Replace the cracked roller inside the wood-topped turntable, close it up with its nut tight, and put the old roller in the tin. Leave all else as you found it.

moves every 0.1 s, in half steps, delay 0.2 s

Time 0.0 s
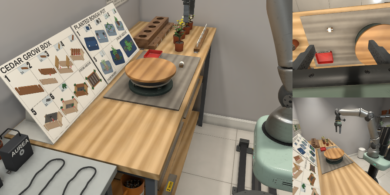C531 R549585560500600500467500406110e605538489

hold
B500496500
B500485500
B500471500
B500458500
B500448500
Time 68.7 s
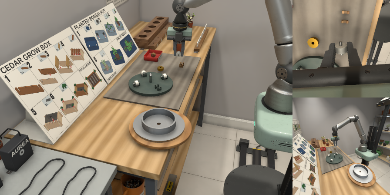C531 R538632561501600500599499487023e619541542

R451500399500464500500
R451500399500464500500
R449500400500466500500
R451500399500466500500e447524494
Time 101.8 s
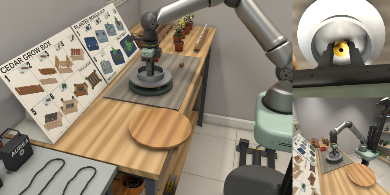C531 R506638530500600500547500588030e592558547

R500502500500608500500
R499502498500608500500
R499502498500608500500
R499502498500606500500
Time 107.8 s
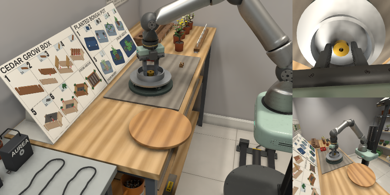C531 R506639530500600500586500551039e592557544

R500500500500396500500
R500502500500414500500
R500500500500438500500
R501500502500468500500
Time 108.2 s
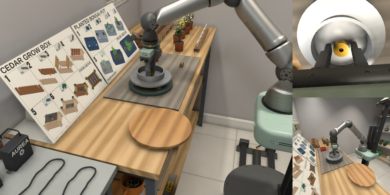C531 R506639530500600500526500597039e592560550

hold
hold
R500500500500500500461
hold
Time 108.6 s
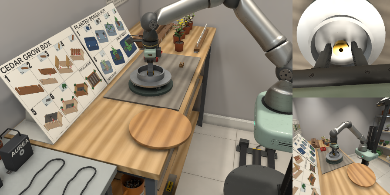C531 R506639530500600500505500600039e592561551

hold
hold
R500500500500504500500
R500500500500524500500
R500500500500548500500
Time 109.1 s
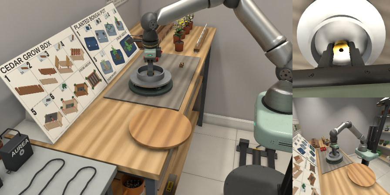C531 R506639530500600500505500600030e592561551

R500500500500574500500
R500500500500596500500e501488478
R500500500500606500500
R500500500500608500500
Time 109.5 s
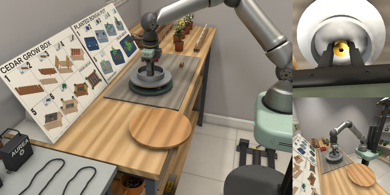C531 R506639530500600500547500588030e592558547

R500500500500608500500
R500500500500608500500
R500500500500608500500
R500500500500608500500
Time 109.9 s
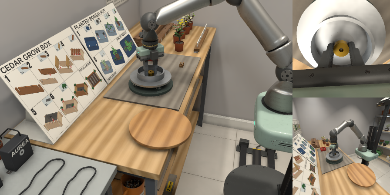C531 R506639530500600500597500526030e592555540

R500500500500608500500
R500500500500608500500
R500500500500608500500
R500500500500608500500
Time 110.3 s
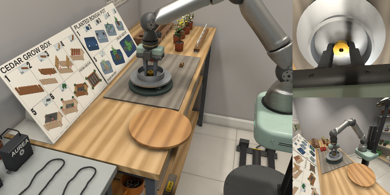C531 R506639530500600500584500446030e592552534

R500500500500608500500e498494479
R500500500500608500500
R500500500500608500500
R500500500502608499500
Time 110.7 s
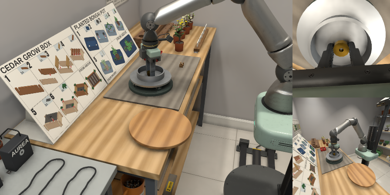C531 R506639530500600500518500402030e592551528

R500500500502608499500
R500500500500608500500
R500500500500608500500
R500500500502608499500
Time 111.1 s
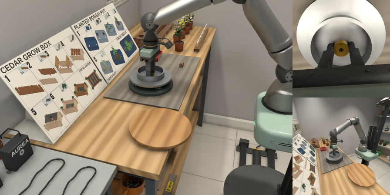C531 R506639530500600500440500420030e591550522

R500500500500608500500
R500500500500608500500
R500500500500608500500
R500500500500608500500
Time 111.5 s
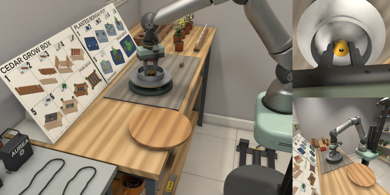C531 R506639530500600500401500489030e590549517

R500500500499608498500e495502483
R500500500499604498500
R500500500500586500500
R500500500500562500500
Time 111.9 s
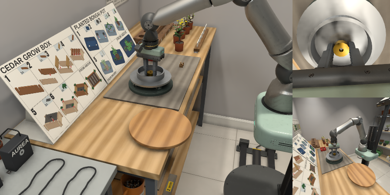C531 R506639530500600500424500565030e589549512

R500500500499532498500
hold
hold
R500500500500500500510
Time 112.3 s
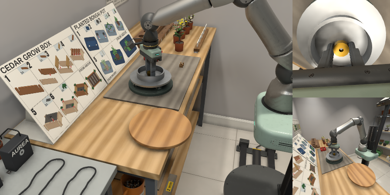C531 R506639530500600500454500589030e589550510

R500500500500500500509
hold
hold
R500500500499496498500
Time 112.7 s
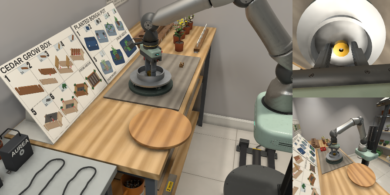C531 R506639530500600500454499589039e589549510

R500500500500476500500
R500500500500454500500
R500500500500426500500
R500502500500404500500
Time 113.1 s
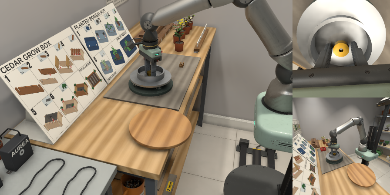C531 R506639530500600500443500582039e589549511

R500500500500394500500
R500498500500392500500
R500500500500392500500
R500500500500392500500
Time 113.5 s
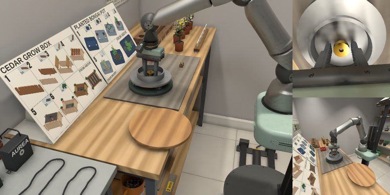C531 R506639530500600500403500524039e590549516

R500500500499392498500
R500500500499392498500e503504532
R500500500500392500500
R501500502500392500500
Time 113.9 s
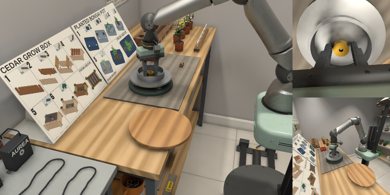C531 R506639530500600500416500445039e591550522

R500500500500392500500
R500500500500394500500
R500500500500392500500
R500502500499392498500
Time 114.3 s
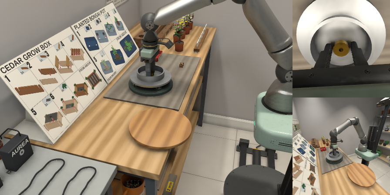C531 R506639530500600500483500401039e592550527

R500502500499392498500
R500500500500392500500
R500498500500392500500
R500500500500392500500e501510534
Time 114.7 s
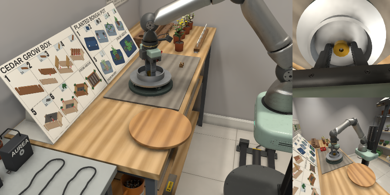C531 R506639530500600500561500421039e592552533

R500502500498392501500
R500500500498392501500
R499500498500392500500
R500500500500394500500
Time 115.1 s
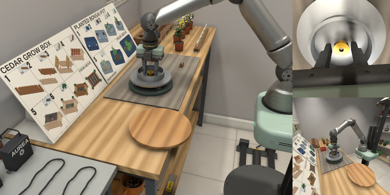C531 R506639530500600500600500491039e592554540

R500500500500394500500
R500500500500392500500
R500500500500392500500
R500500500500396500500e500522535
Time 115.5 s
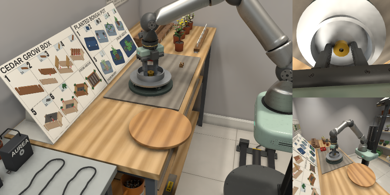C531 R506639530500600500575500567039e592557546

R500500500500414500500
R500500500498440501500
R500500500498468501500
R500500500500490500500
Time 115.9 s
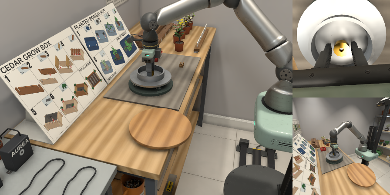C531 R506639530500600500514500599039e592561552

hold
hold
R500500500500500500461
hold
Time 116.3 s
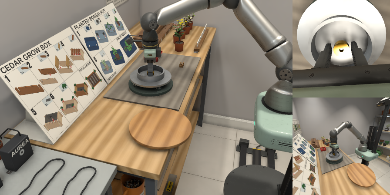C531 R506639530500600500505500600039e592562552

hold
hold
hold
hold
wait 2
